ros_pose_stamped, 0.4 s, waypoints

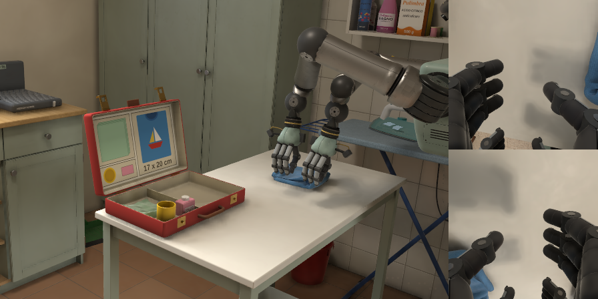R 405 187 92, 11 17 -98, 3 98 18, 45, tips 0 -32 145, 23 30 147, 0 30 147, -23 30 147. L 524 183 93, -7 19 -98, -4 -98 -19, 45, tips 0 32 145, 23 -30 147, 0 -31 146, -23 -30 147. Base. Camera -353 1699 662, 58 -76 -28, -78 -62 6
right_pose: {position: {x: 0.4054, y: 0.1872, z: 0.0915}, orientation: {x: 0.020, y: 0.994, z: 0.088, w: 0.054}}
right_gripper: {position: 0.0446}
right_thumb: {thumb_x: 0.0000, thumb_y: -0.0319, thumb_z: 0.1448}
right_index: {index_x: 0.0230, index_y: 0.0305, index_z: 0.1468}
right_middle: {middle_x: 0.0000, middle_y: 0.0305, middle_z: 0.1467}
right_ring: {ring_x: -0.0230, ring_y: 0.0303, ring_z: 0.1466}
left_pose: {position: {x: 0.5235, y: 0.1829, z: 0.0930}, orientation: {x: -0.995, y: 0.016, z: 0.035, w: 0.095}}
left_gripper: {position: 0.0449}
left_thumb: {thumb_x: 0.0000, thumb_y: 0.0320, thumb_z: 0.1447}
left_index: {index_x: 0.0230, index_y: -0.0302, index_z: 0.1467}
left_middle: {middle_x: 0.0000, middle_y: -0.0307, middle_z: 0.1464}
left_ring: {ring_x: -0.0230, ring_y: -0.0304, ring_z: 0.1467}
base: {forward: 0.0000, left: 0.0000, turn_left: 0.000}

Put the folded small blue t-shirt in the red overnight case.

right_pose: {position: {x: 0.3791, y: 0.2270, z: 0.0852}, orientation: {x: 0.150, y: 0.980, z: 0.111, w: 0.073}}
right_gripper: {position: 0.0456}
right_thumb: {thumb_x: 0.0000, thumb_y: -0.0326, thumb_z: 0.1457}
right_index: {index_x: 0.0230, index_y: 0.0308, index_z: 0.1469}
right_middle: {middle_x: 0.0000, middle_y: 0.0312, middle_z: 0.1469}
right_ring: {ring_x: -0.0230, ring_y: 0.0309, ring_z: 0.1468}
left_pose: {position: {x: 0.4853, y: 0.1922, z: 0.0862}, orientation: {x: -0.981, y: 0.148, z: 0.019, w: 0.126}}
left_gripper: {position: 0.0454}
left_thumb: {thumb_x: 0.0000, thumb_y: 0.0323, thumb_z: 0.1453}
left_index: {index_x: 0.0230, index_y: -0.0303, index_z: 0.1466}
left_middle: {middle_x: 0.0000, middle_y: -0.0315, middle_z: 0.1464}
